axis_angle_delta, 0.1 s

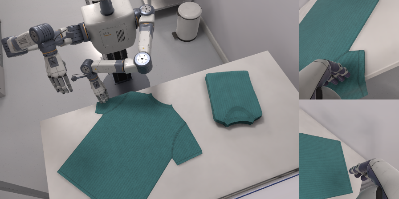R 479 -284 445, 0 0 -100, 100 0 0, 96, tips 15 -12 123, 21 106 124, 4 106 125, -13 107 122, -28 104 102. L 357 -204 33, -14 -3 -99, -98 -17 14, 86, tips 15 4 125, 21 -97 126, 4 -97 125, -12 -98 122, -28 -98 106. Base. Camera 1152 -85 1333, -45 12 -89, 32 95 -4

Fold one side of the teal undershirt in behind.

right position: 0.0 0.0 0.0
left position: 0.0 0.0 -0.5; rotation: 0.25 0.79 0.56 0.2; gripper: 8.6; thumb: 0.0 0.0 0.0; index: 0.0 0.0 -0.1; middle: 0.0 0.0 0.0; ring: 0.0 0.0 0.0
base: 0.0 0.0 0.0
